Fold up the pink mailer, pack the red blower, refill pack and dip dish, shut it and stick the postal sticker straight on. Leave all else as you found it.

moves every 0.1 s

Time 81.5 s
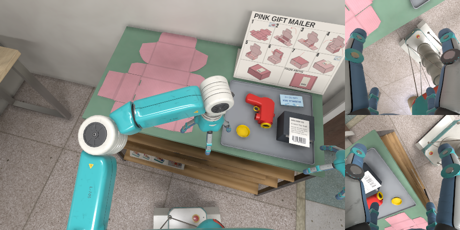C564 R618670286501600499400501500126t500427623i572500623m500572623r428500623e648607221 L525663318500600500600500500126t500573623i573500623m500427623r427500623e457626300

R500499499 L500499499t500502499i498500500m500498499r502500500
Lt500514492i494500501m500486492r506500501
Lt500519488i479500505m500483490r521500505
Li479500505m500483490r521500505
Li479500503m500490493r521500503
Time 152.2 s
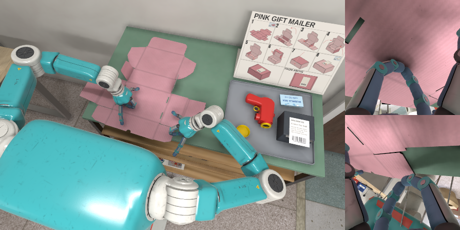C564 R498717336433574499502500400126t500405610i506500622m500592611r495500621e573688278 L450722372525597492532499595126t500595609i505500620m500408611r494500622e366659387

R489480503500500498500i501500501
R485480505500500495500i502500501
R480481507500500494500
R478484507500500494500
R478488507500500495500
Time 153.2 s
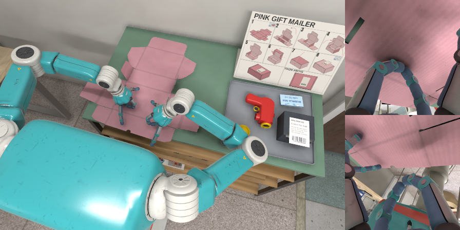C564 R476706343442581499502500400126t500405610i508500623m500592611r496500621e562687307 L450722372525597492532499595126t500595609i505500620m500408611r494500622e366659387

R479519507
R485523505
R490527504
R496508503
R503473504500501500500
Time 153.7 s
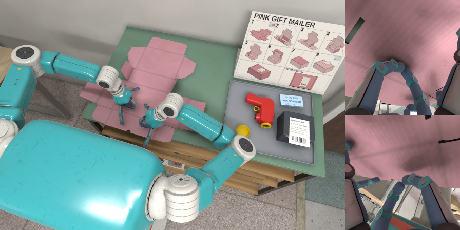C564 R467718347441581499502500400126t500405610i508500623m500592611r496500621e556693309 L450722372525597492532499595126t500595609i505500620m500408611r494500622e366659387

R509458512499506496500 Li513500506
R511469525498514488500
R510490536497520481500
R508512538496522478500 Li512500506
R505528530496517482500 Li511500506
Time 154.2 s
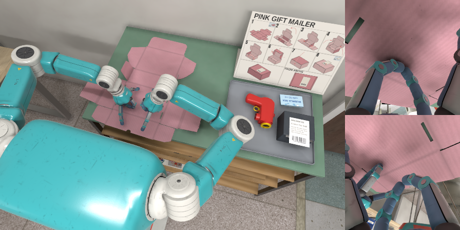C564 R473708361464593508475499403126t500405610i508500623m500592611r496500621e552678324 L450722372525597492532499595126t500595609i505500620m500408611r494500622e366659387

R501537515498508489500 Li510500506r503500499
R500535504499502495500 Li509500505r505500498
R500526500500500498500 Li508500505r507500497
R500515500 Li507500505r508500497
R499506499 Li505500504r508500496
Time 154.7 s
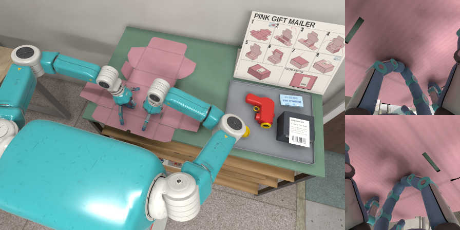C564 R474724365476597508468500405126t500405610i505500621m500592611r495500622e548683325 L450722372525597492532499595126t500595609i506500620m500408611r496500622e366659387

Ri505500504 Lr503500498
Ri506500505 Li504500504r501500499
Ri507500505 Li503500504
R499495499t500527513i526500502m500472511r476500501 Lr501500499
R499481498t500534514m500468512 Li505500504
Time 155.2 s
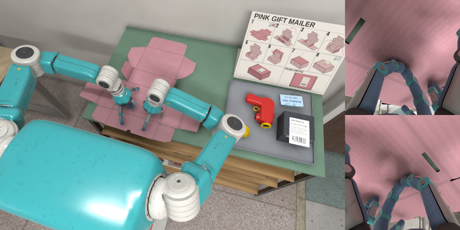C564 R474723365476597508468500405126t500410613i508500622m500588614r491500622e548682325 L450722372525597492532499595126t500595609i504500620m500408611r494500622e366659387

R502472492501500504500i522500501 Li508500505r502500499
R507474480503499509500t500521502m500482502 Li510500506
R511482470504498513500t500520500m500486500 Li513500506
R512489465504497515500t500518500m500487500r498500500 Li515500507
R512492463504497516500t500514500m500487500 Li517500507
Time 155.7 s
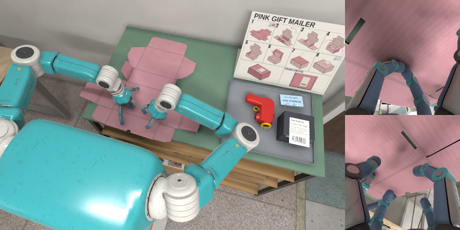C564 R476712356462592512470500405092t500450623i530500623m500555623r471500623e559683314 L450722372525597492532499595126t500595609i504500620m500408611r494500622e366659387

R512493463505497516500t500512500m500487501 Li518500507
R512493463504496517500t500512500m500487500 Li519500507
R512493463501494518500t500508500m500488500 Li518500507
R511497465500493519500t500506500m500488500 Li516500507
R510503468500493519500t500504499i495500499m500496499r505500499 Li514500506
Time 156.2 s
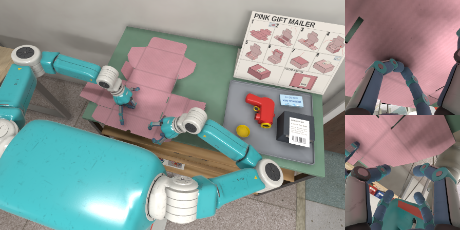C564 R482709335434574513478497403056t500467623i530500623m500537623r470500623e573687282 L450722372525597492532499595126t500595609i506500620m500408611r495500622e366659387

R508511476501495514500t500510497i486500496m500489497r513500496 Li511500506
R504519488502499506500t500502500i498500500m500498500r502500500 Li509500505
R500524497503502501500t500498501i504500501m500499501r496500501 Li506500505r503500499
R500525500503504498500i508500502r492500502 Li504500504r504500498
R500519500502503498500 Li503500503r506500497
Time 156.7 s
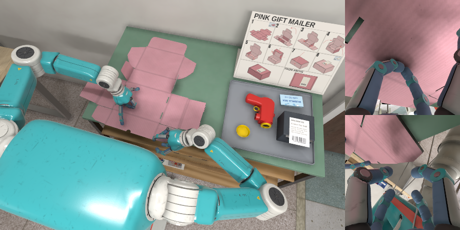C564 R485719327423563514481498402047t500470623i528500623m500531623r472500623e573692266 L450722372525597492532499595126t500595609i506500620m500408611r494500622e366659387

R500508500 Li503500503r508500496
Li502500503r509500495
Lr511500494
Lr509500495
R502500502500502499500 Li504500504r504500498
